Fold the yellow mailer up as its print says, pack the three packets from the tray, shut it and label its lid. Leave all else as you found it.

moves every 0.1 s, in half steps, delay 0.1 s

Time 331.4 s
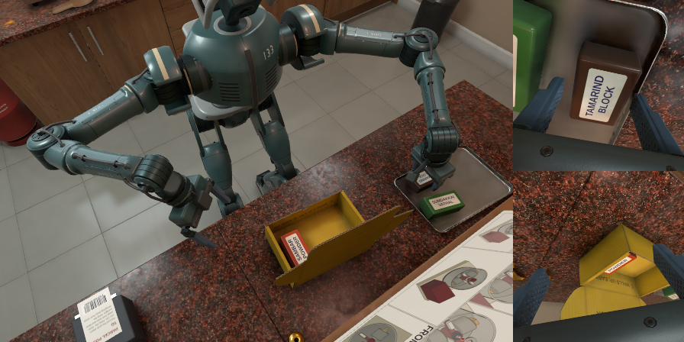C557 R468673327549587488525500597110e373638362 L617705375525596511459500591071e606640443

hold
L497498499500498500478
hold
L500500500
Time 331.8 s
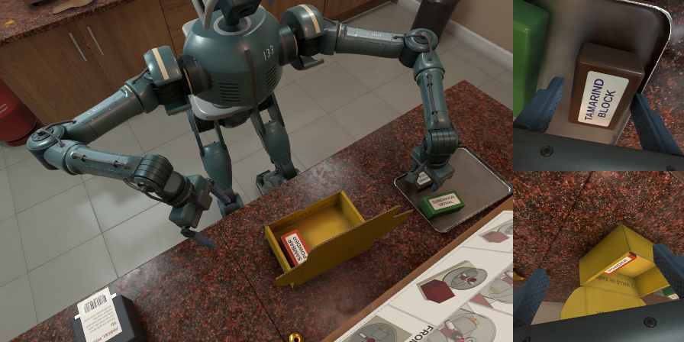C557 R468673327549587488525500597110e373638362 L618706375525596511459500591071e606640443

hold
hold
hold
hold
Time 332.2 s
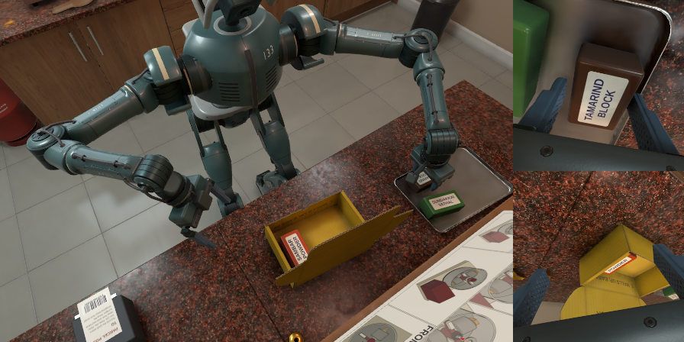C557 R468673327549587488525500597110e373638362 L618706375525596511458500591061e606640443

hold
hold
hold
L497452499e500478504
L492410495500504500500e498458501
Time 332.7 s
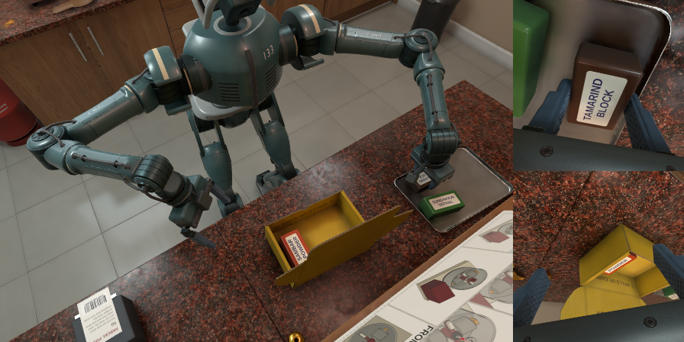C557 R468673327549587488525500597110e373638362 L617703375525596512458500591055e606639443

L474406488499514498500e497462499
L453434482502524499500
L439456474502532499500
L430472470500536500500
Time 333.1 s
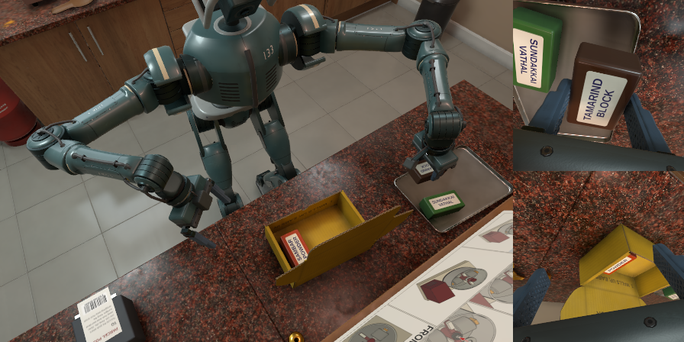C557 R468673327549587488525500597110e373638362 L611688372526596508470500595055e605633442

L423478467500540500500
L423480467500540500500
L427482465500538500500e485484467
L428486462498538501500e482486464
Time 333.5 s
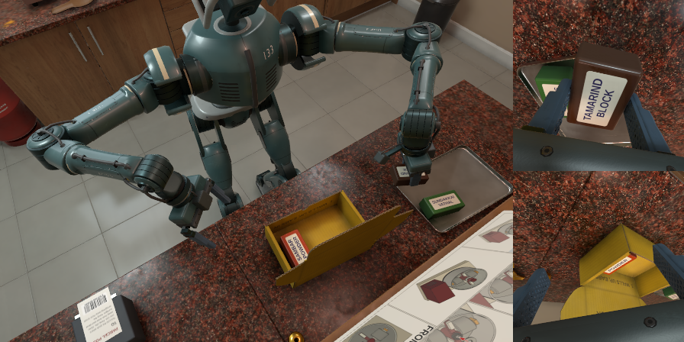C557 R468673327549587488525500597110e373638362 L594684365528596500499500600055e603631437

L426492461498538501500e480492460
L428498460500538500500e477496455
L429500457500540500500e476496456
L428502455500540500500e473498456
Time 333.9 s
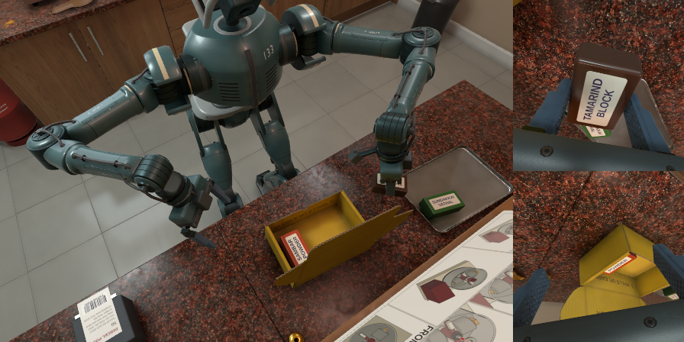C557 R468673327549587488525500597110e373638362 L577682355526596491532500595055e598629426

L429504457500538500500e470498455
L431504456500538500500
L431504456500538500500
L430504454498538501500
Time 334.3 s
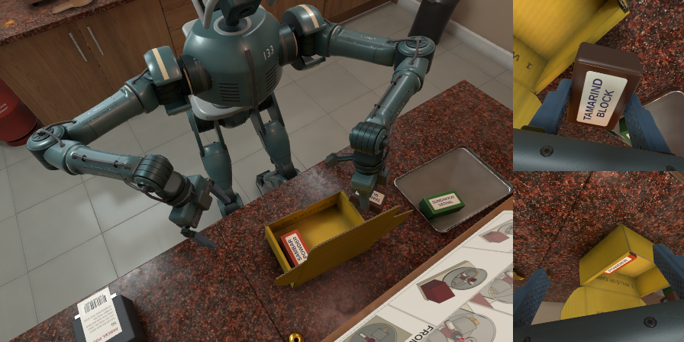C557 R468673327549587488525500597110e373638362 L563683346524596485555499584055e592629418

L428504455498538501500
L428502455498538501500e461502460
L428502455500540500500e456500459
L431504456500538500500e455502462
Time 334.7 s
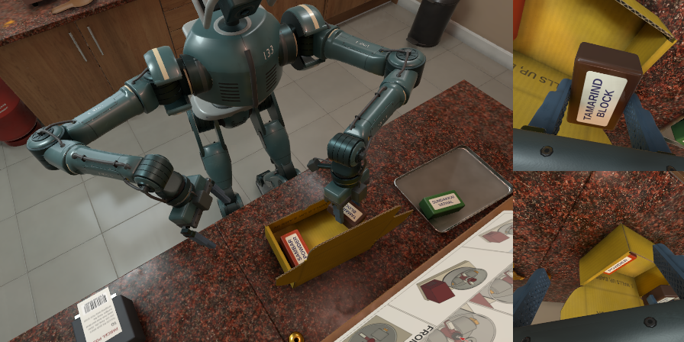C557 R468673327549587488525500597110e373638362 L546684335517596478579500561055e582630407

L431504456500538500500e454506463
L434502458498536501500e456506466
L458502474498522501500
hold
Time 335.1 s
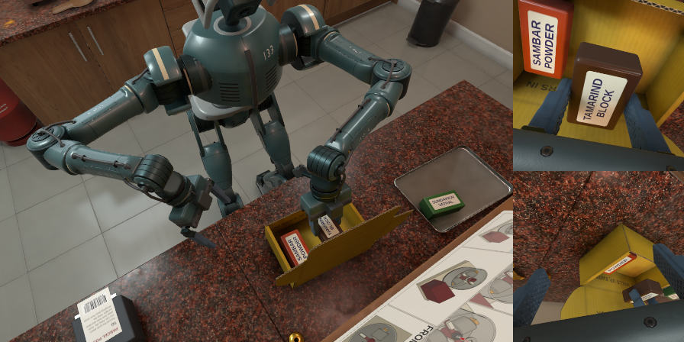C557 R468672327549587488525500597110e373638362 L533685327511596475591500541055e574631401

R500500500
L501498502500500500500
L500504500
L499534498
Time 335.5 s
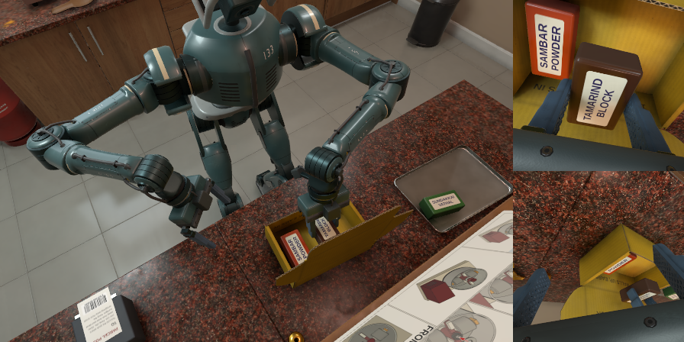C557 R468673327549587488525500597110e373638362 L533685327511596475592500540055e573631400

L499566498500498500500
L499574498
L499562498
L499548498
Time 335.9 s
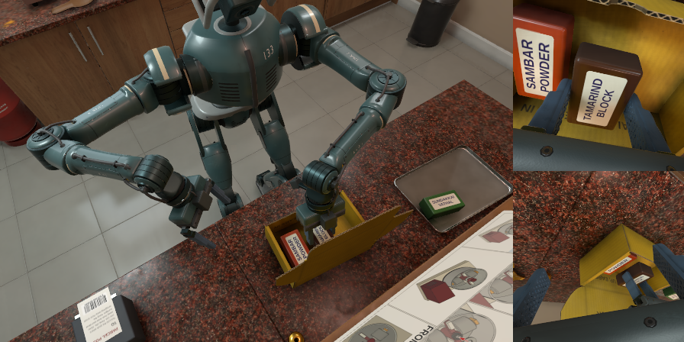C557 R468673327549587488525500597110e373638362 L533700326511596475591500541055e573639399

L497540499e496516498
L494526499e491506494
L488512496500500500510
L491504496500500500507
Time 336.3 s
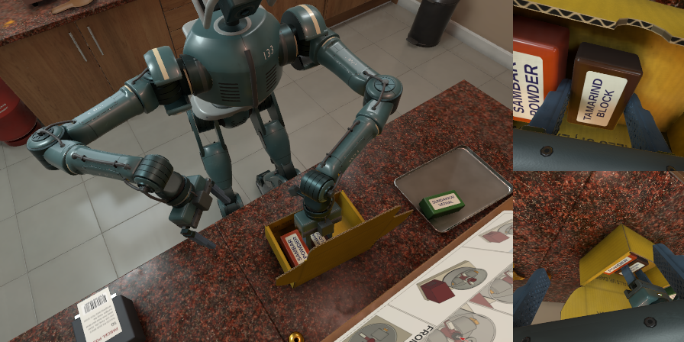C557 R468672327549587488525500597110e373638362 L532706326511596475591500541055e572641398

hold
hold
L501494502
L501466502
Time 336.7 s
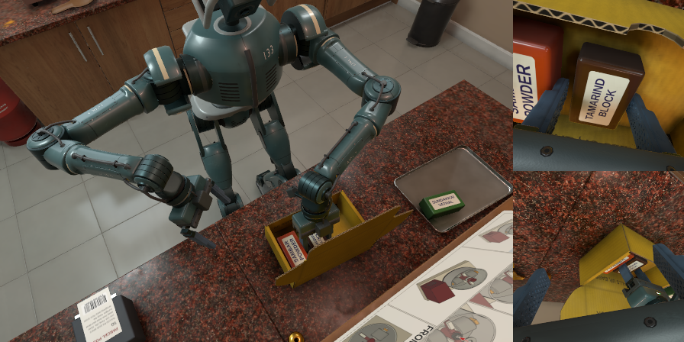C557 R468673327549587488525500597110e373638362 L531706326511596475591500541062e571641398

L501436502
L507416503500496500500
L518418510500492500500
L540444520500480500500e528466523
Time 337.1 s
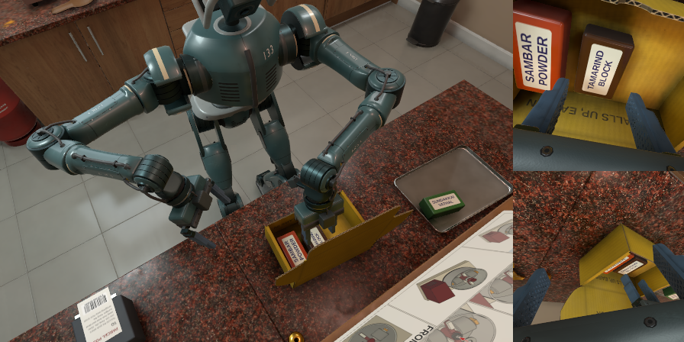C557 R468673327549586488525500597110e373638362 L532692326512596475590500543062e572636398

L561474531500468500503e536474527
L570490537502464499500
L571494539502464499500
L574492539500464500500
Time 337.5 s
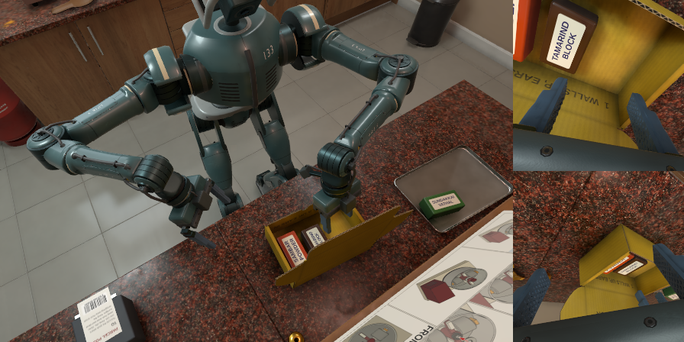C557 R468673327549586488525500597110e373638362 L547686334518596479576500565065e581630406

L574492539500464500500
L574492539500462500500
L572494538501462502503
L572494538503464501500e530492538
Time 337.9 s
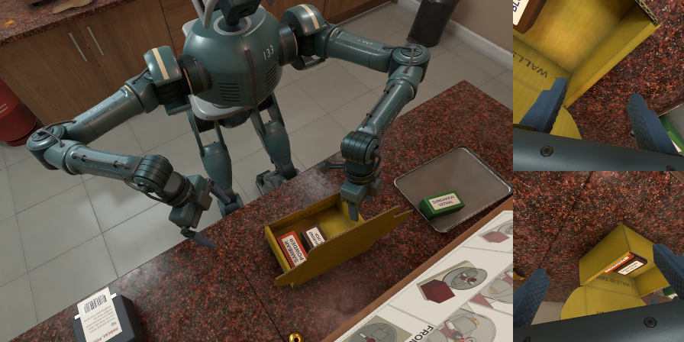C557 R468673327549586488525500597110e373638362 L561684342522596483558501581065e588630413

L572492538502464499500
L572492538500464500500
L574494537500464500500
L574496532502462499500
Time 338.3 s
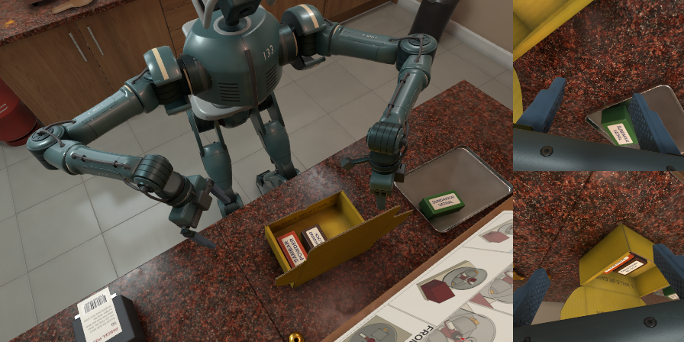C557 R468673327549586488525500597110e373638362 L577683350525596490534501594068e595629422

L573496523502462499500
L574500513500464500500e508498514
L575504503500464500503e503500505
L574508490500464500500e496502493
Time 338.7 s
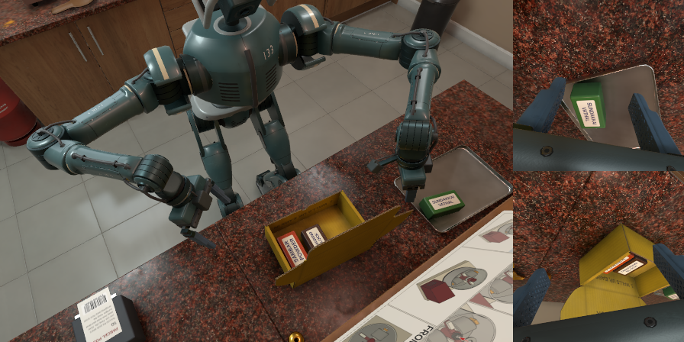C557 R468673327549587488525500597110e373638362 L595683354527596499503500600070e599630427

L575512480500464500500
L575514473500464500500
L570514473499466498500
L543508483499480498500
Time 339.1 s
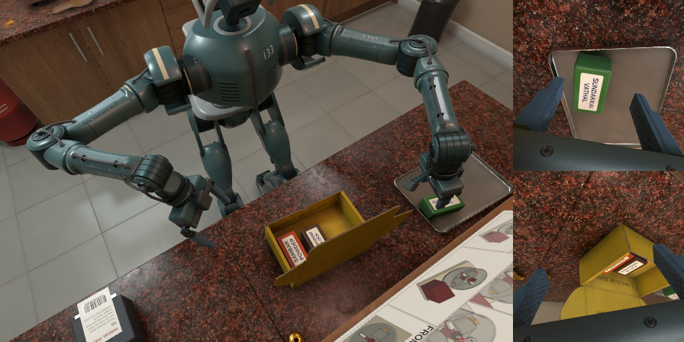C557 R468672327549587488525500597110e373638362 L609685350526596506479500598071e596631423

L515502493
L501498497499500498500
hold
L503504501
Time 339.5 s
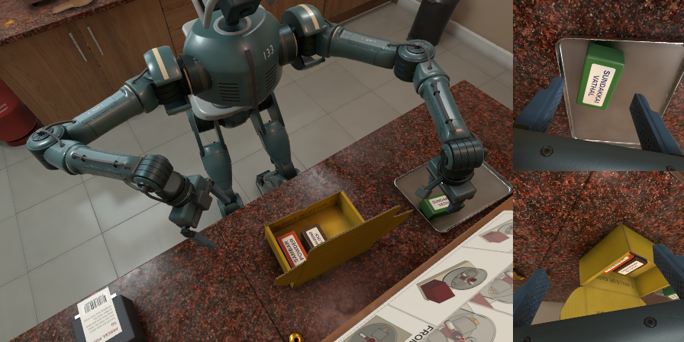C557 R468673327549587488525500597110e373638362 L613686349527596507473500596071e594632420

L519522507500502500500
L537542515
L540552515500502500500
L534550514500504500500
